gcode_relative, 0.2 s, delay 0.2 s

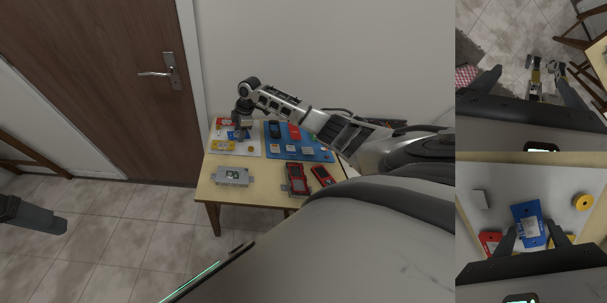R 493 -317 22, 6 9 -99, -94 34 -3, 62. L 273 205 252, 0 0 -100, 0 -100 0, 110. Base. Head -30 51. Camera 106 -38 484, 55 -31 -78, -50 -87 0

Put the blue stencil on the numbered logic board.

T1 G91 G1 X0.0 Y0.0 Z0.0 A0.0 B0.0 C0.0 S43.1
